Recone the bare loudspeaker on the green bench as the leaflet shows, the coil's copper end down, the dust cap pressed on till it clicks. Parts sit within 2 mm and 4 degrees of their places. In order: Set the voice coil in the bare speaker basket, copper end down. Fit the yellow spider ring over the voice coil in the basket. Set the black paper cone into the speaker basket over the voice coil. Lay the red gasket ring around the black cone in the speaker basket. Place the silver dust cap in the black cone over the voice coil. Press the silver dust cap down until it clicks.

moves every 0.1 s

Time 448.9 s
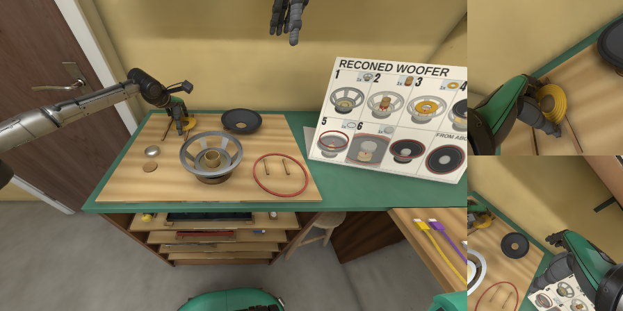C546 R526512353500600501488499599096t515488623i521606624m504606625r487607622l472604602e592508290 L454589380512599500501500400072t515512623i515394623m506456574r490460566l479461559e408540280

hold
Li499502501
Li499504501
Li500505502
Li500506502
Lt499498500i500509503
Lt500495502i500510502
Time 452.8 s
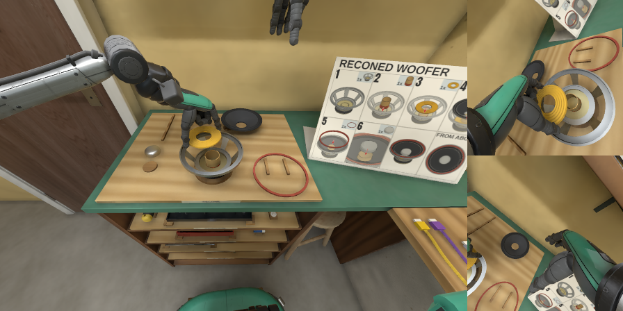C546 R526512353500600501488499599096t515488623i521606624m504606625r487607622l472604602e592508290 L483567333503600500424502435064t515508624i515401626m506456566r490459560l478459554e395533270

L516508474500514501500
L514511478500512501500
L509512486500507501500e500502500
L504512493500503500500
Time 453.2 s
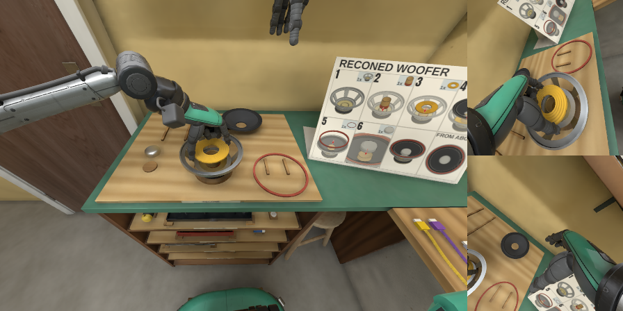C546 R526512353500600501488499599096t515488623i521606624m504606625r487607622l472604602e592508290 L488572325501600500416501446064t515508624i515401626m506456566r490459560l478459554e395535271

L501508497500501500500
hold
hold
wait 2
L501501501499500503500
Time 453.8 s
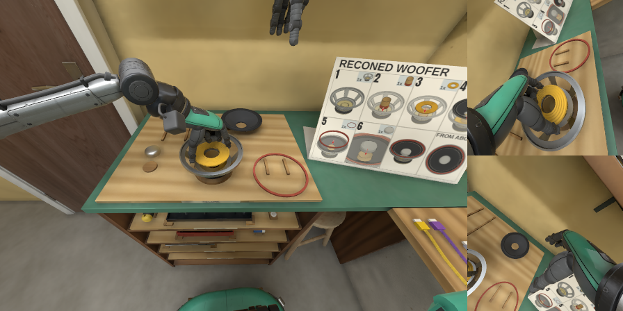C546 R526512353500600501488499599096t515488623i521606624m504606625r487607622l472604602e592508290 L488573324501600500416501446064t515508624i515401626m506456566r490459560l478459554e395536270

L502502502497500505500
L503503502497500507500
L502503502497500507500
L501504500
